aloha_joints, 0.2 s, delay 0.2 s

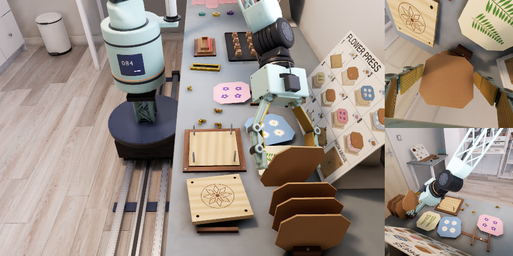R joints -39 52 89 73 -31 111, 978 563 124, 82 4 -57, -25 92 -30, 139. Torso joints 22. Base. Camera 1473 364 674, -75 -4 -65, -2 100 -4
[-0.687, 0.905, 1.560, 1.271, -0.540, 1.944, 0.79, 0.022, 0.000, 0.000, 0.000]

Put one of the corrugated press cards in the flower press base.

[-0.674, 0.857, 1.614, 1.311, -0.495, 1.600, 0.74, 0.022, 0.000, 0.000, 0.000]
